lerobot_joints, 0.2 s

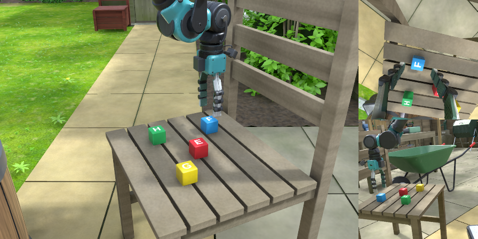R joints -85 72 140 0 90 15, 281 735 514, 0 0 -100, 94 -35 0, 72. Camera 860 65 920, -65 61 -45, 69 72 -2
{"j1.pos": -84.8, "j2.pos": 72.3, "j3.pos": 140.4, "j4.pos": 0.0, "j5.pos": 89.7, "j6.pos": 15.0, "grip.pos": 62}

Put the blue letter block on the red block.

{"j1.pos": -84.8, "j2.pos": 74.6, "j3.pos": 141.4, "j4.pos": 0.0, "j5.pos": 89.7, "j6.pos": 15.0, "grip.pos": 62}
